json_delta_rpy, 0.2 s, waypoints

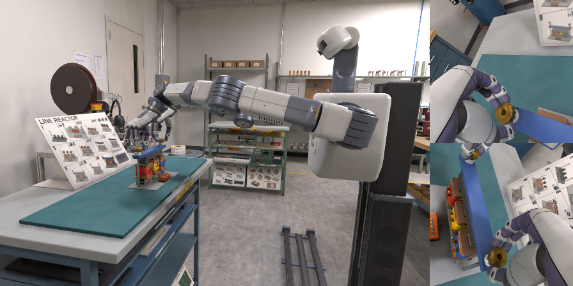R 747 -120 1029, 0 0 -100, 64 77 0, 24, tips 15 27 125, 25 66 126, 6 66 126, -10 41 66, -21 39 60. L 749 91 1028, 0 0 -100, -70 -72 0, 26, tips 15 -27 125, 24 -68 126, 6 -68 126, -10 -40 66, -22 -39 59. Base. Camera 277 977 1223, 20 -96 -18, -98 -21 2

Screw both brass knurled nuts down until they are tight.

{"right": {"position": {"x": -0.5, "y": -1.1, "z": -0.5}, "rotation": {"roll": -0.5, "pitch": 0.3, "yaw": -16.4}, "grip": 0.07, "thumb": {"thumb_x": 3.1, "thumb_y": 26.6, "thumb_z": -10.7}, "index": {"index_x": -2.6, "index_y": -10.7, "index_z": -4.6}, "middle": {"middle_x": -1.0, "middle_y": -10.7, "middle_z": -6.1}, "ring": {"ring_x": 0.0, "ring_y": 0.0, "ring_z": -3.0}, "little": {"little_x": 1.0, "little_y": 0.0, "little_z": -2.6}}, "left": {"position": {"x": -0.4, "y": -0.4, "z": 0.9}, "rotation": {"roll": 0.0, "pitch": 0.0, "yaw": -16.5}, "grip": 0.07, "thumb": {"thumb_x": 3.1, "thumb_y": -28.5, "thumb_z": -11.6}, "index": {"index_x": -2.5, "index_y": 14.3, "index_z": -5.0}, "middle": {"middle_x": 0.0, "middle_y": 13.9, "middle_z": -6.0}, "ring": {"ring_x": 0.0, "ring_y": 0.0, "ring_z": -3.0}, "little": {"little_x": 1.0, "little_y": 0.0, "little_z": -3.0}}, "base": {"forward": 0.1, "left": 0.0, "turn_left": -0.1}}
